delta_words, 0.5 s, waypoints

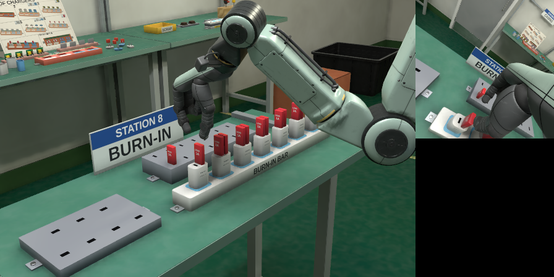R -38 381 997, 0 100 0, -69 0 73, 17, tips 19 30 148, 20 82 150, 9 51 85, -14 48 78. Camera 540, -1 38 93, 100 3 0

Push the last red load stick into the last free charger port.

R left 57 down 25 away 79 ccw 2 open 1t500500500i500499500m499500504r500500501
